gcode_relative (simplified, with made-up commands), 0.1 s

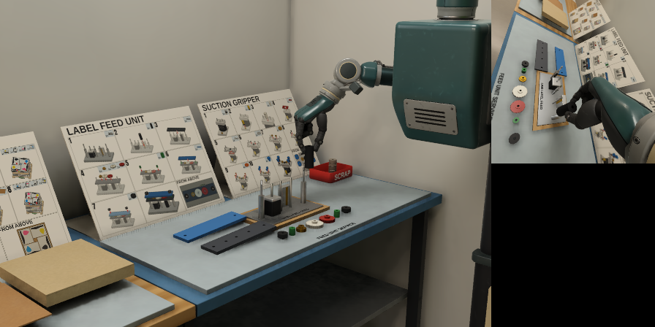R 521 -170 187, 1 0 -100, 51 86 1, 9, tips 15 31 124, 15 64 125, 6 45 62, -10 43 56, -22 42 51. Base. Camera -529 1175 597, 67 -70 -26, -72 -69 0

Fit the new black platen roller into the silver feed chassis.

G91 G1 X6.7 Y13.5 Z-0.1 A0.0 B0.1 C2.7 S0.0
